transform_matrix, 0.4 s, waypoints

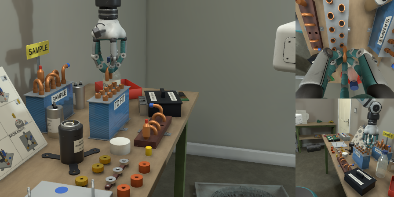R 713 -36 178, 0 0 -100, 81 -59 0, 19, tips 0 -18 146, 18 -5 146, 8 10 146, -12 17 146, -11 -4 146. Base. Camera 22 862 414, 50 -82 -29, -85 -52 1
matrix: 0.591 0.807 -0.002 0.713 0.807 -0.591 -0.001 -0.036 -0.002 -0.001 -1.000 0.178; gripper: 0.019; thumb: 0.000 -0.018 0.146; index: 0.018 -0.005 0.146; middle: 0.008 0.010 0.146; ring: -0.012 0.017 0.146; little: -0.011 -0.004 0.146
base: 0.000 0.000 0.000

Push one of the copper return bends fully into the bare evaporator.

matrix: 0.591 0.807 -0.003 0.708 0.807 -0.591 -0.001 -0.047 -0.002 -0.002 -1.000 0.185; gripper: 0.004; thumb: 0.000 -0.014 0.144; index: 0.011 -0.006 0.143; middle: 0.002 0.004 0.142; ring: -0.008 0.012 0.143; little: -0.004 -0.001 0.142
